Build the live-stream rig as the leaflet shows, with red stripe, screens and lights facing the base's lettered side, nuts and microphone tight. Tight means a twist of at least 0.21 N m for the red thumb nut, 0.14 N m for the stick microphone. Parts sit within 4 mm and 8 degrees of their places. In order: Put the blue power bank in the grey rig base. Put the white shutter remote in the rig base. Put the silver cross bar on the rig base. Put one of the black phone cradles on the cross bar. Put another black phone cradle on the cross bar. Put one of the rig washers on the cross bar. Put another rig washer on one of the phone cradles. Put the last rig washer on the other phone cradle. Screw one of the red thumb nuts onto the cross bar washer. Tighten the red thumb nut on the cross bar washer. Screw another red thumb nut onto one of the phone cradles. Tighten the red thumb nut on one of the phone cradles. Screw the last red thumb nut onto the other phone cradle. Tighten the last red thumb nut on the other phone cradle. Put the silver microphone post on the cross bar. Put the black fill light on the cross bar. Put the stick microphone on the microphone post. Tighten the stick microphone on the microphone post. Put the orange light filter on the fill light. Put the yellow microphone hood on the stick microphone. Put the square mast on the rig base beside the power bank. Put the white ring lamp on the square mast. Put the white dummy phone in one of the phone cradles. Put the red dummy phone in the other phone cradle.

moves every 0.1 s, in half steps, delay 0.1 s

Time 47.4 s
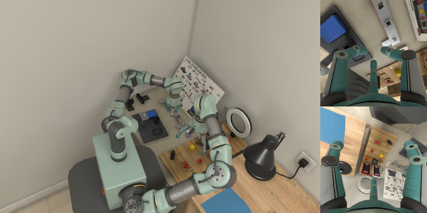C547 R554738426500600500464500593142t500418647i571541647m429541647e564700360 L538799521500600500591500541039t500530645i523486644m477487645e468749541

L625510443
L619528446m498499500
L610548450502498500500
L586568459
L559576471
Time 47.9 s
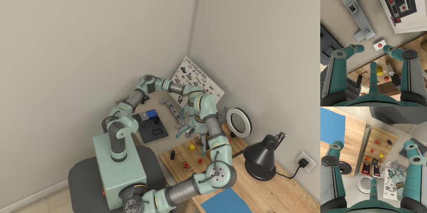C547 R554738426500600500464500593142t500418647i571541647m429541647e564700360 L564805510499600500590501543052t500534646i529483647m471483647e495750532

L531570484500498498500
L512554493
L502532496
hold
hold
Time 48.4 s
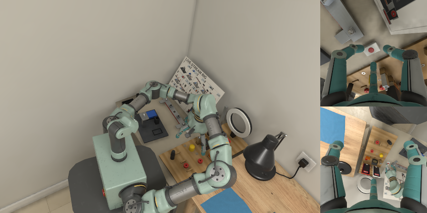C547 R554737427500600500464500593142t500418647i571541647m429541647e564700360 L570818507500600500590501544052t500534646i529483647m471483647e502758528

hold
L498496498
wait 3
L494512496502502500500
L492528494502504500500
L492540494
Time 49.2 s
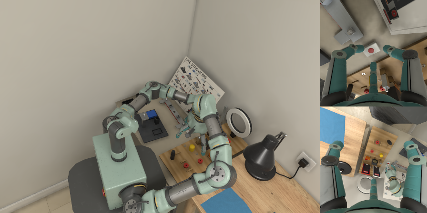C547 R554737426500600500464500593142t500418647i571541647m429541647e564700360 L570819507500600500590500544052t500534646i529483647m471483647e502759528

L496538496
L498524496
hold
hold
hold
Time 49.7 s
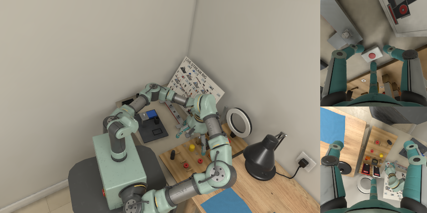C547 R554738426500600500464500593142t500418647i571541647m429541647e564700360 L569826507500600500590500543052t500534646i529483647m471483647e502763528

Lt500496500i496502500m504502500
Lt500495500m504503500
Li495503500m504503500
Lt500495500i495503500m504503500
Lt500496500i495503500m504503500
Lt500495500i495503500m504502500
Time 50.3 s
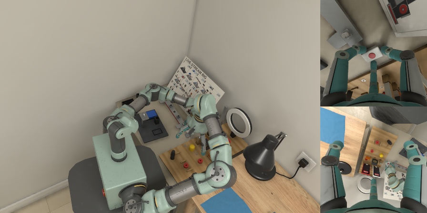C547 R554738426500600500464500593142t500418647i571541647m429541647e564700360 L569826507500600500591500543039t500527646i524486647m476486647e502763528

Lt500498500i498501500m505502500
Lt500497499i495503498m505503498
Lt500493497i490506495m510506495
Lt500489496i485508493m514508493
hold
Lt500490496
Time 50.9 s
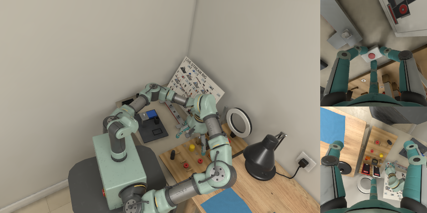C547 R554738426500600500464500593142t500418647i571541647m429541647e564700360 L569826507500600500590500543033t500525646i521488646m478488646e502763528

hold
hold
L496470498
L486446497
L448438493
L407452489500502500500
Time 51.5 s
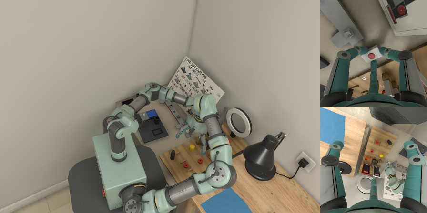C547 R554738426500600500464500593142t500418647i571541647m429541647e564700360 L569822507500600501591500543033t500524646i521488646m478488646e501761528

L375466487
L363474485500504500500
L361478485
L361478483500504502500
L363480483
